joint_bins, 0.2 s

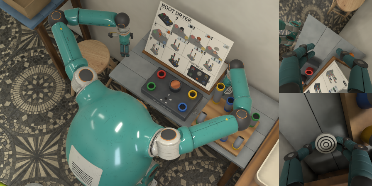R joints 95 56 -75 74 88 -79 -122, 603 -239 18, 0 1 -100, -95 32 0, 48, tips 0 -33 145, 12 33 146, -12 32 146. L joints 101 93 -72 125 -79 83 86, 412 288 152, -1 -2 -100, 86 52 -1, 57, tips 0 38 146, 12 -36 146, -12 -36 147. Torso joints 404. Base. Camera -292 -485 1701, 31 32 -89, 63 -77 -6

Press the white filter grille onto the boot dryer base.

128 128 128 128 128 128 128 65 128 139 121 128 117 123 128 117 123 128 128 128 128 128 128 128 115 128 128 128 128 128 128 128 128 128 128 128 128 128
